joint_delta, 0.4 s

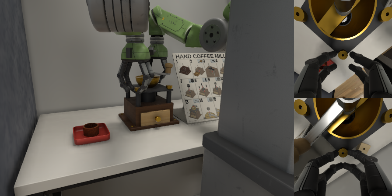R joints -14 11 26 75 121 146 85, 527 -88 153, 0 0 -100, 64 76 0, 17, tips 17 -16 146, 18 17 146, -18 5 142, -18 -6 142. L joints -24 -40 77 67 132 133 -162, 381 62 153, 0 -1 -100, -74 -67 1, 31, tips 19 23 146, 18 -24 147, -18 -24 146, -18 23 146. Torso joints 836. Base. Camera -238 289 287, 89 -39 -25, -40 -92 0

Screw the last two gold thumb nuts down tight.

R503499494510493509555486t500505499i500492498m500496499r500504499 L500500500500500500500505t500503500i500498500m500498500r500503500 B500500500
